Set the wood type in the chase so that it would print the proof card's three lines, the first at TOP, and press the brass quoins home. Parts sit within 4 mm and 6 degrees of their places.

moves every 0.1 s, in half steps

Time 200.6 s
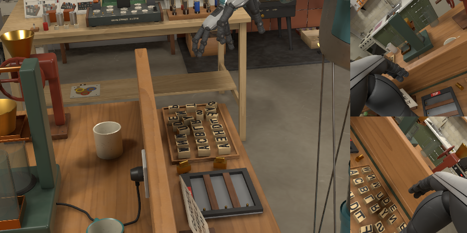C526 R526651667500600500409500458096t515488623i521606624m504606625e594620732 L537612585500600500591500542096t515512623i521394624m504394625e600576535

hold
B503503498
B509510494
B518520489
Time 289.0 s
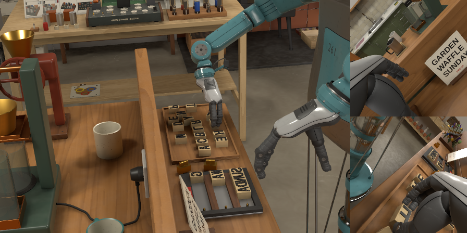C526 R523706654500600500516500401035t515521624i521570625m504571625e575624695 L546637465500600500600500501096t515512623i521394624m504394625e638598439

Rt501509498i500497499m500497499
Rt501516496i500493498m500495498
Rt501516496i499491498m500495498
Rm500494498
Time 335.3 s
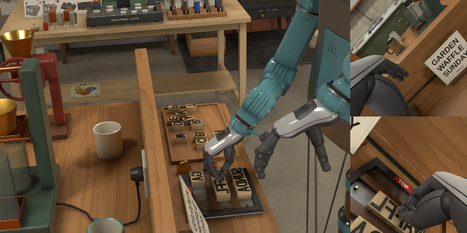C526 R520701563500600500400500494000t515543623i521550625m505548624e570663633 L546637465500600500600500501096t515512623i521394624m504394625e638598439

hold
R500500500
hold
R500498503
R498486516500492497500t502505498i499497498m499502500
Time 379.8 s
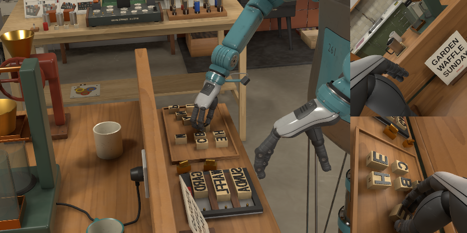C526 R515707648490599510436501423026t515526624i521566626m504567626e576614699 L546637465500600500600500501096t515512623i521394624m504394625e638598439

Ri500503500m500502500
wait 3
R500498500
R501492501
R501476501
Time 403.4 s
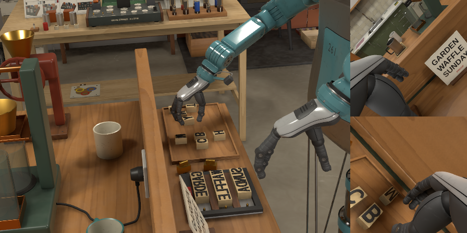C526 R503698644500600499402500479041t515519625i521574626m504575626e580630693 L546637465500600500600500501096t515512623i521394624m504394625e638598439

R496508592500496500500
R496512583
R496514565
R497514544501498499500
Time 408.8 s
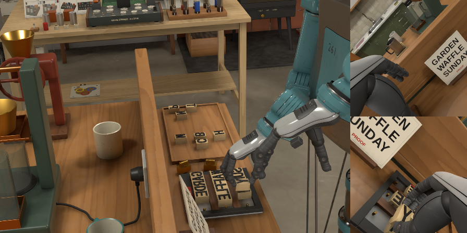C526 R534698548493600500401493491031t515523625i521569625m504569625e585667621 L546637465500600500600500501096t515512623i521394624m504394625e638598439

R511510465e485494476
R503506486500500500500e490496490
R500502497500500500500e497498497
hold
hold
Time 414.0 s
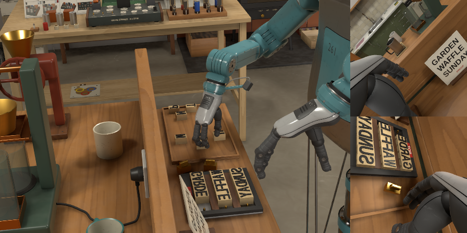C526 R517697608509598520438521424041t515519625i521574626m504575626e569645676 L546637465500600500600500501096t515512623i521394624m504394625e638598439

R472502601501462504500
R471500603498462504500
R471502603496462504500
R471502603494460506500
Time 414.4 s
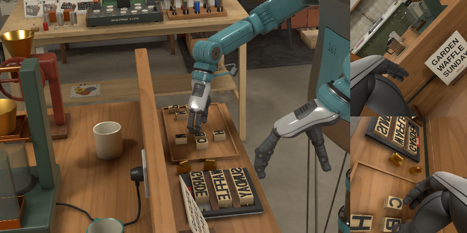C526 R510697630499598520461518410041t515519625i521574626m504575626e570631689 L546637465500600500600500501096t515512623i521394624m504394625e638598439

R472502604491460505500
R470502605490460507500
R470504605489460505500
R472506601487462504500
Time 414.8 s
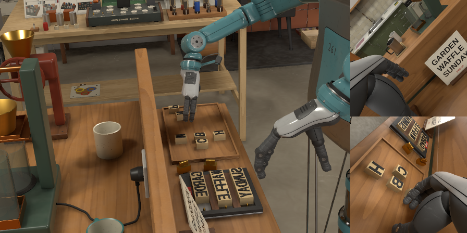C526 R504698653491599511488510401041t515519625i521574626m504575626e571625693 L546637465500600500600500501096t515512623i521394624m504394625e638598439

R471510594487464504500
R475516584489468503500
R483518563491474503500
R489516538496482501500
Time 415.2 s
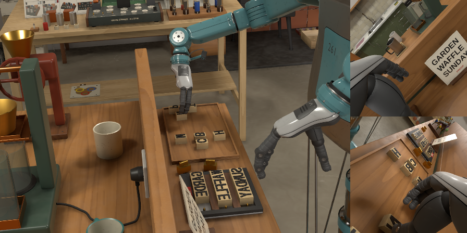C526 R498700670487599499510500401041t515519625i521574626m504575626e564629687 L546637465500600500600500501096t515512623i521394624m504394625e638598439

R494510517
hold
hold
R500500500500500500500
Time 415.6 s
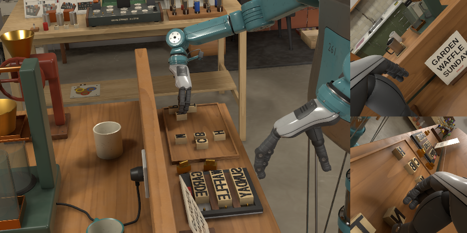C526 R498701672487599498514500401041t515519625i521574626m504575626e562630684 L546637465500600500600500501096t515512623i521394624m504394625e638598439

hold
R500500500
Rt500502500i500497500m500497500
R500502500t500506500i500494500m500494500
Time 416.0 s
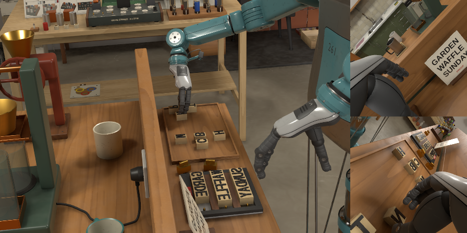C526 R498701672487599498514500401038t515520625i521572626m504573626e562630684 L546637465500600500600500501096t515512623i521394624m504394625e638598439

R499504499t500502499i500498499m500499499
R497504497501498501500t500507499i500495499m500497499
R499504499t500500499i500499500m500499500
R500510500t500505500i500496500m500497500
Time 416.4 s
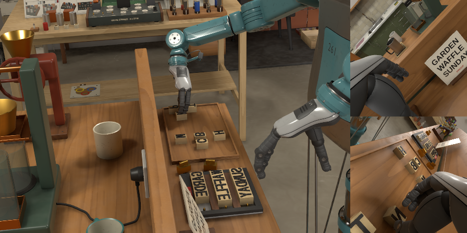C526 R497702672486599498515500401029t515525624i521568625m504570625e561630684 L546637465500600500600500501096t515512623i521394624m504394625e638598439

R500518500t501509498i500493498m500496499
R500520500t501514497i500491498m500495499
R500518500t499497501i500503501m500501501
Rt499492502i500506502m500502501
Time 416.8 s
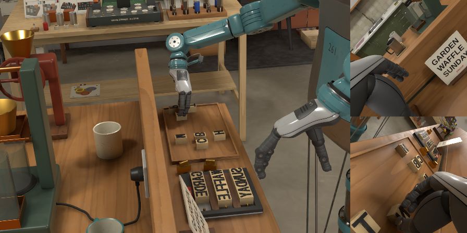C526 R497705672486599498515500401019t516532623i521564625m504566625e560632682 L547637465500600500600500501096t515512623i521394624m504394625e638598439

Rt499491502i500506501
Rt500496501i500503500
R500500500t501500500i500501500
Rt500501500i500499500
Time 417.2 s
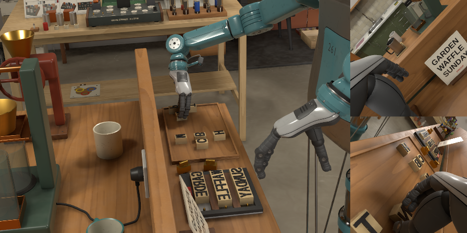C526 R497706672486599498515500401030t515524625i521570626m504568625e560632681 L546637465500600500600500501096t515512623i521394624m504394625e638598439

Rt500507500i500495500m500495500
Ri500494500
Rt500506500i500494500m500495500
Rt500501500i500494500m500499500
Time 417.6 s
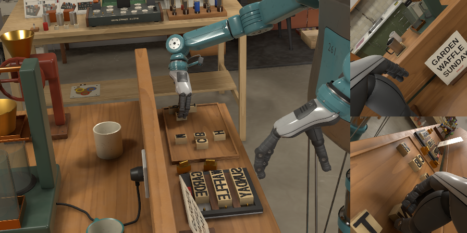C526 R497706672486599498515500401021t515528625i521565626m504564626e560632681 L546637465500600500600500501096t515512623i521394624m504394625e638598439

Rt500507498i500496499m500498499
Rt501513496i500494497m500496498
Rt502519494i499491496m500495498
hold
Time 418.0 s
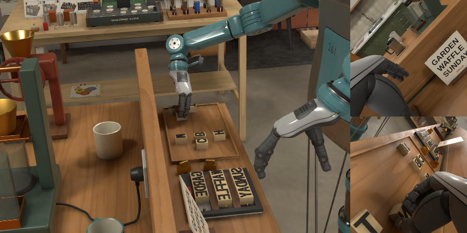C526 R497707672486599498515500401019t515530624i521564625m504564625e560632681 L546637465500600500600500501096t515512623i521394624m504394625e638598439

Ri499490497m500494498
Rt501516495i500489497
R500498500
R500494500
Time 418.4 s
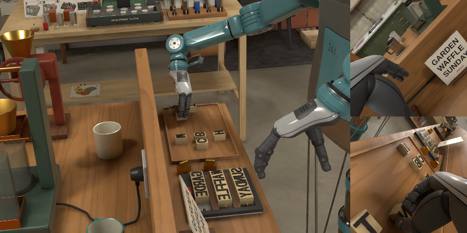C526 R497706672486599498515500401019t515530624i521564625m504564625e560632682 L546637465500600500600500501096t515512623i521394624m504394625e638598439

R500484500
R500466500
R504458496501506499500
R513466482501520499500
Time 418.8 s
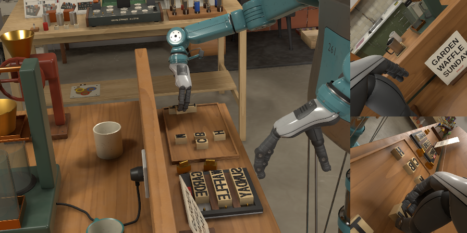C526 R498700671486599499513501401019t515530624i521564625m504564625e563630685 L546637465500600500600500501096t515512623i521394624m504394625e638598439

R526480464500538500500e565466557
R541490444499558501500e575442567
R548498432499566501500
R541500439497556500500
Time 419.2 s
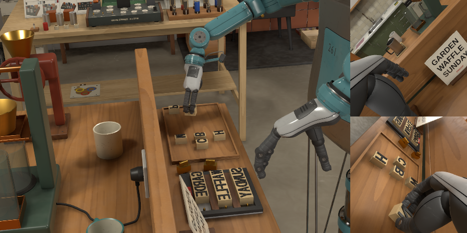C526 R506698660487599506471502404019t515530624i521564625m504564625e576619698 L547637465500600500600500501096t515512623i521394624m504394625e638598439

R532502453497544500500
R526504461499540501500
R528506463499536501500
R528508463497534500500
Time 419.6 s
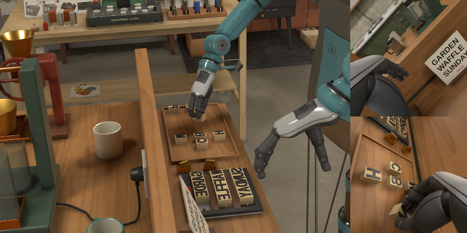C526 R512699651489599509445502416019t515530624i521564625m504564625e577609701 L546637465500600500600500501096t515512623i521394624m504394625e638598439

R522514465497530500500e523526501
R512526480499520501500e526546495
R504536496
R499532501
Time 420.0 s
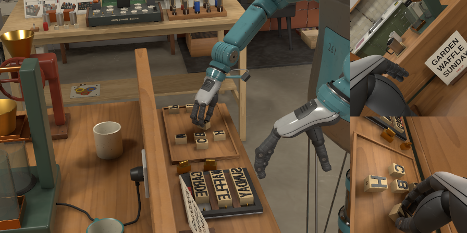C526 R515705648490599509436501423019t515530624i521564625m504564625e581616700 L546637465500600500600500501096t515512623i521394624m504394625e638598439

R500522500
R500512500
hold
hold
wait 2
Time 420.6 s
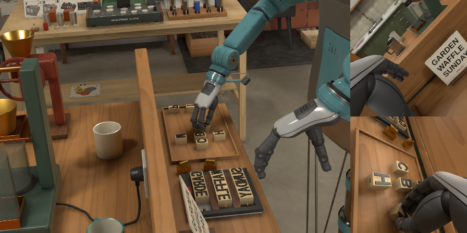C526 R515707648489599509436501423019t515530624i521564625m504564625e581619699 L546637465500600500600500501096t515512623i521394624m504394625e638598439

hold
Rt501508498i500495499m500497499
Rt500499500i500499500m500499500
Ri500501500m500501500
Rt500499500i500502500m500502500
Rt500499500i500503500m500503500
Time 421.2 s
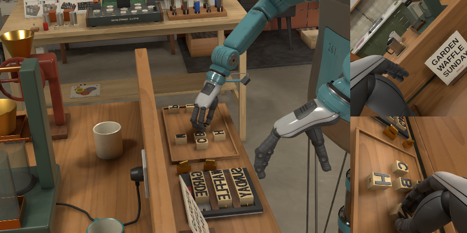C526 R515707648490599510436501423024t515528625i521567626m504566626e581619699 L546637465500600500600500501096t515512623i521394624m504394625e638598439

Rt500498500i500503500m500503500
Rt500497500
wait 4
R499498499
R499486499
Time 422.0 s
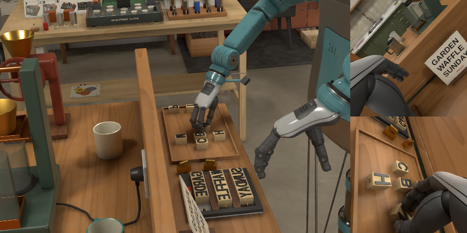C526 R515706648490599509436501423029t515525625i521569626m504568626e581619699 L546637465500600500600500501096t515512623i521394624m504394625e638598439

R499470499
R500462500501492499500
R500462500506482494500
R497470500512466489500
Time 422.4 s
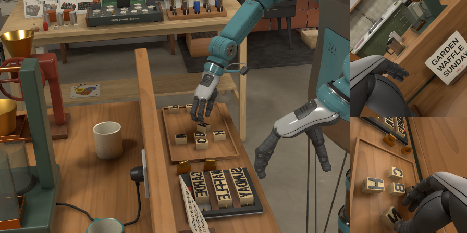C526 R514699648491599512443505418029t515525625i521569626m504568626e578611701 L546637465500600500600500501096t515512623i521394624m504394625e638598439

R497482500516450485500
R500490500516438485500
R501496499514428486500
R501498499512424489500
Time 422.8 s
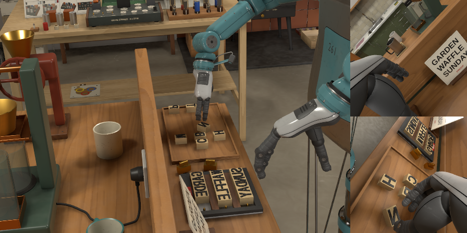C526 R515697648493598519488519402029t515525625i521569626m504569626e573615698 L546637465500600500600500501096t515512623i521394624m504394625e638598439

R500498500506424492500
R501500504500422492500
R501504507493422490500
R498508507488426487500
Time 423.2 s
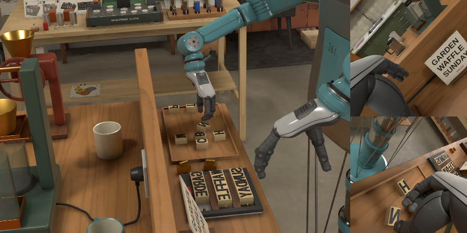C526 R515697649490599512543515411029t515525625i521569626m504569626e567624691 L546637465500600500600500501096t515512623i521394624m504394625e638598439

R497514506486430483500
R497518503486442483500
R499520501492456486500
R500516503496472490500
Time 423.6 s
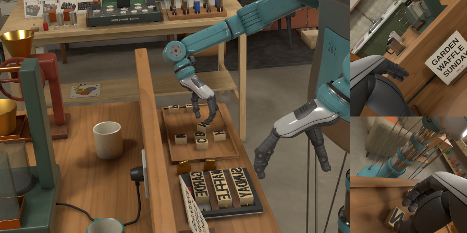C526 R514701649499600501575501434029t515525625i521569626m504569626e558631681 L546637465500600500600500501096t515512623i521394624m504394625e638598439

hold
hold
hold
R500504500t500498500i500502500m500502500
R500506497500502500500t500494500i500506500m500506500
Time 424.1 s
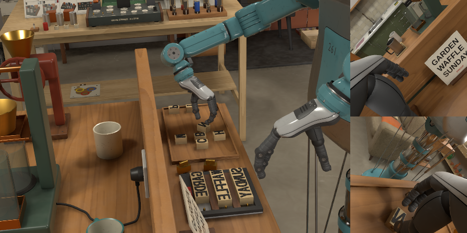C526 R514701649500600500577500436029t515525625i521569626m504569626e557632679 L546637465500600500600500501096t515512623i521394624m504394625e638598439

hold
R500504500
R500512500
R500520500
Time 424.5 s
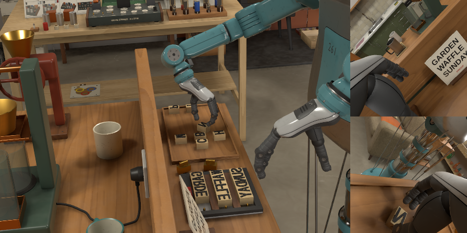C526 R514703649500600500576500435040t515519625i521574626m504574626e557633678 L546637465500600500600500501096t515512623i521394624m504394625e638598439

R500520500
R499518501
R500510500
hold
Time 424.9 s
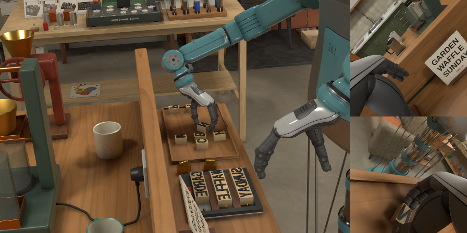C526 R514706649500600500576500435040t515519625i521575626m504574626e556634677 L546637465500600500600500501096t515512623i521394624m504394625e638598439

hold
Rt500504500i500496500m500496500
Rt500507500i500494500m500494500
Ri500494500m500494500
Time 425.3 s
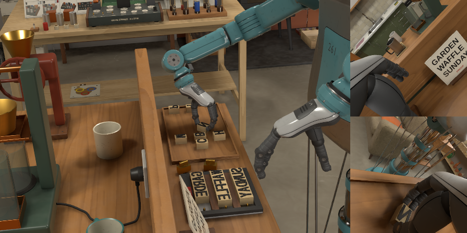C526 R514706649500600500576500435033t515522625i521571626m504570626e556634677 L546637465500600500600500501096t515512623i521394624m504394625e638598439

Rt500501500i500498500m500499500
Rt501507499i499495499m500498499
Rt501513497i499492498m500496498
Rt502518496i499489497m501494498
Ri500490497
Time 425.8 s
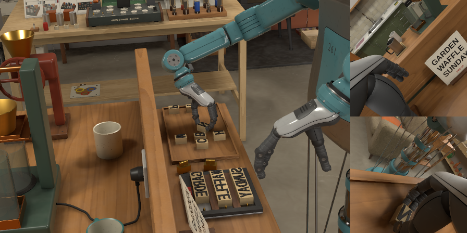C526 R514706649500600500576500435031t515524625i521570626m504570625e556634677 L546637465500600500600500501096t515512623i521394624m504394625e638598439

Rt501517496i500489497m500494498
R500496500
R500488500
R500472500
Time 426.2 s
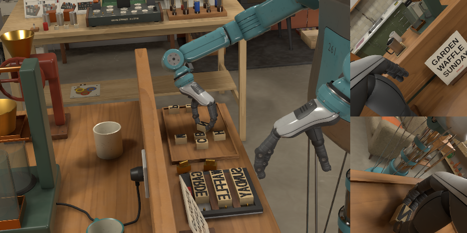C526 R514705649500600500576500435031t515524625i521569625m504570625e557634677 L546637465500600500600500501096t515512623i521394624m504394625e638598439

R500458497500502500500
R500460483503512503500
R498472463504524504500
R497486439506538506500
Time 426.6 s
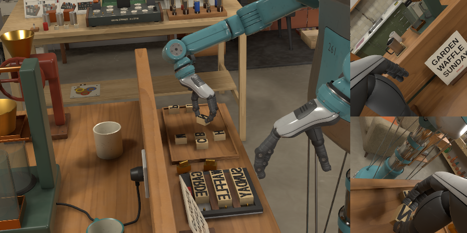C526 R514698645498600502570503429031t515524625i521569625m504570625e558631681 L546637465500600500600500501096t515512623i521394624m504394625e638598439

R496494418510550507500
R497498404510560507500
R494498395510564507500
R493498394510566504500
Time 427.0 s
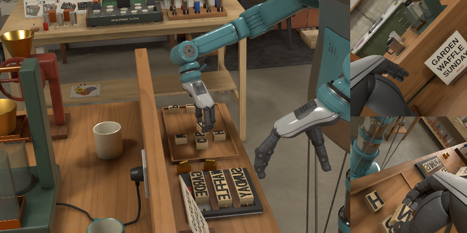C526 R513697626496599512535512407031t515524625i521569625m504570625e561635680 L546637465500600500600500501096t515512623i521394624m504394625e638598439

R493498394508568503500
R493498394507568502500
R491498395504568502500
R491500395501566501500
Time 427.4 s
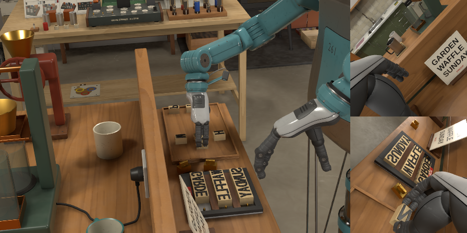C526 R512696604503598518487518403031t515524625i521569625m504570625e559642671 L546637465500600500600500501096t515512623i521394624m504394625e638598439

R493500397499566501500
R493502397494568503500
R493502397493568507500
R496504397491566508500
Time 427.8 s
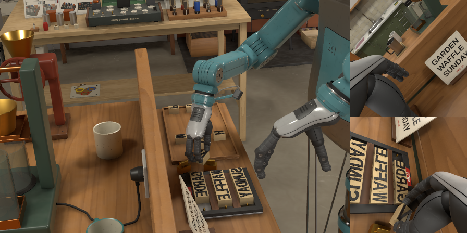C526 R510697581509599512442515420031t515524625i521569625m504570625e558652655 L546637465500600500600500501096t515512623i521394624m504394625e638598439

R497504398490566510500
R498506400493568513500
R497506401493568515500
R497506404494562517500
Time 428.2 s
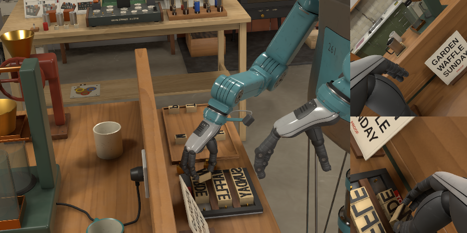C526 R509697559504600502410504457031t515524625i521569625m504570625e564660632 L546637465500600500600500501096t515512623i521394624m504394625e638598439

R499510412497556517500
R500514431498546516500
R501516452500532511500e506492439
R499512476500516506500e496492473
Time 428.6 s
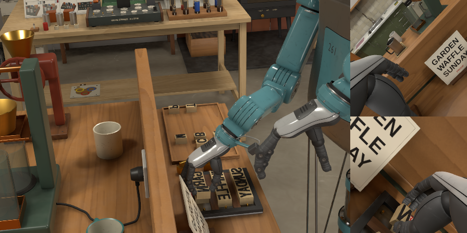C526 R508699544494600500401494489031t515524625i521569625m504570625e568660613 L547637465500600500600500501096t515512623i521394624m504394625e638598439

Re496496493
hold
R501502501
hold
hold
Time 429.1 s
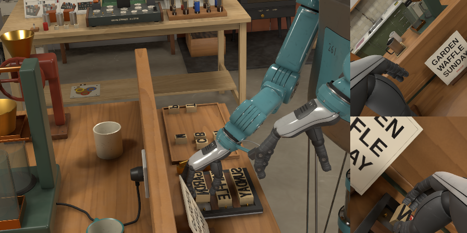C526 R508700543493600500401493491031t515524625i521569625m504570625e567659612 L546637465500600500600500501096t515512623i521394624m504394625e638598439

R504506502501500507500
R506514503503500511500e500504511
R504518502500500508500e493500513
R500516500e491498508
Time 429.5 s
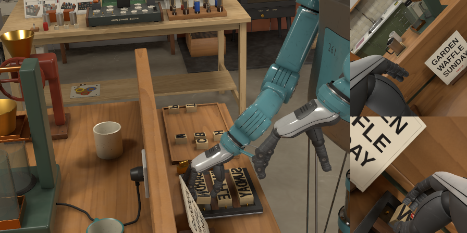C526 R508702543488599501401488491031t515524625i521569625m504570625e567660614 L547637465500600500600500501096t515512623i521394624m504394625e638598439

R503512500e496498504
R503506500500500497500
R500504500502500487500
R494506500502500479500e478488491
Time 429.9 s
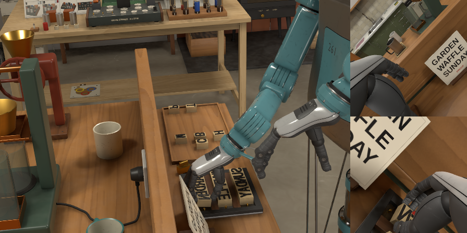C526 R509704543491600501401491491031t515524625i521569625m504570625e566659613 L546637465500600500600500501096t515512623i521394624m504394625e638598439

R494512503502500482500
R496514504502500490500e482490504
R497508503
hold
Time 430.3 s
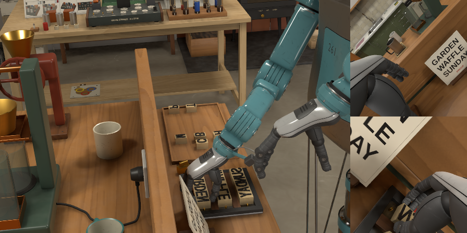C526 R508706544500600502400500491031t514524625i521569625m504570625e562657613 L547636465500600500600500501096t515512623i521394624m504394625e638598439

hold
hold
R500500500
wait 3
Rt501511498i500493499m500496499
Rt500502500i500499500m500499500
Rt500499500i500501500m500501500
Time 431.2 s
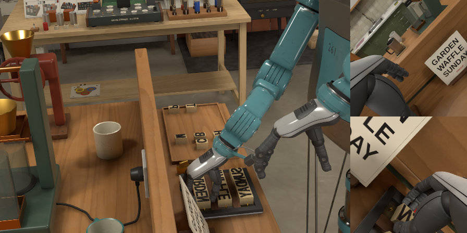C526 R508706544500600502400500491034t514522625i521571626m504571626e562657613 L546637465500600500600500501096t515512623i521394624m504394625e638598439

Rt500499500i500501500m500502500
Rt500498500i500502500m500502500
Rt500498500i500503500m500503500
Rt500497500i500503500
hold
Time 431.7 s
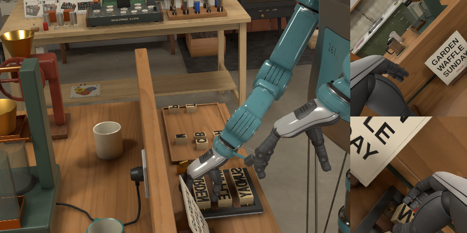C526 R508706544500600502400500491040t514520625i521574626m504574626e562657613 L546637465500600500600500501096t515512623i521394624m504394625e638598439

hold
Rt501499500
hold
hold
R500492500
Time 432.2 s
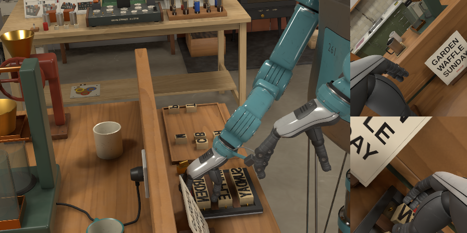C526 R508706544500600502400500491040t515519625i521574626m504574626e562657613 L546637465500600500600500501096t515512623i521394624m504394625e638598439

R500476500
R503464509500494500500
R508462526500482500500
R516470548499468499500
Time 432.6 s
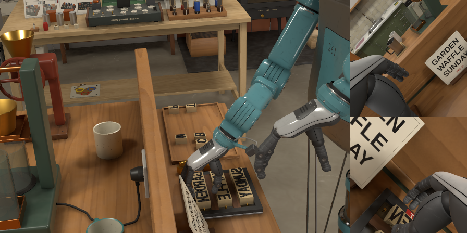C526 R509700546500600502401500485041t515519625i521574626m504574626e561657617 L546637465500600500600500501096t515512623i521394624m504394625e638598439

R521484571499450499500
R526496588500438500500e492494640
R529500594500434500500t500501500e491476647
R532502594500434497500
